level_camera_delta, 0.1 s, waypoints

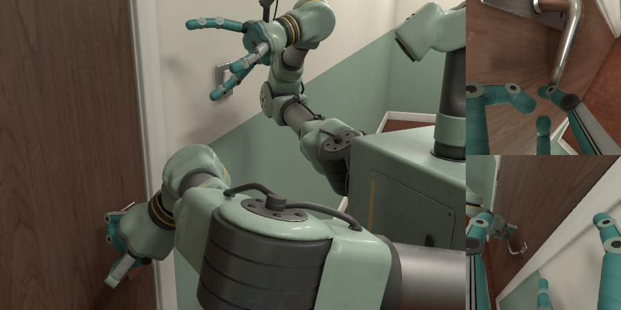R -36 106 838, -83 29 -47, -49 1 87, 142, tips 0 -82 147, 71 41 147, -71 41 147. L -198 408 639, -61 75 26, 77 49 41, 10, tips 0 -1 146, 17 -9 108, -16 -9 109. Camera 1433, -1 32 95, 100 2 0

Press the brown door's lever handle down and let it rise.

R500499500500500500500 L502529504498501499501t500501501i500500500m500500500
